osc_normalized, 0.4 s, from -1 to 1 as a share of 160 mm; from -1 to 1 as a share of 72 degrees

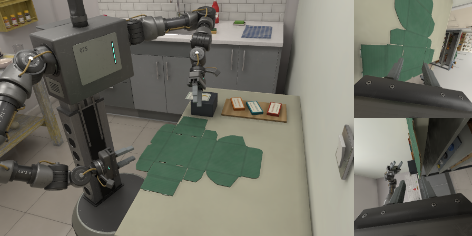R 391 -120 27, 24 97 -2, 0 -3 -100, 40. L 479 209 136, 40 -60 -69, 16 -70 70, 50. Base. Camera 1109 -656 734, -55 64 -53, 77 63 -5

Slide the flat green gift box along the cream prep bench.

[0.190, 0.215, -0.115, 0.008, -0.005, -0.007, 0.27, 0.000, -0.002, 0.000, 0.000, 0.000, 0.000, 0.10, 0.000, 0.000, 0.000]
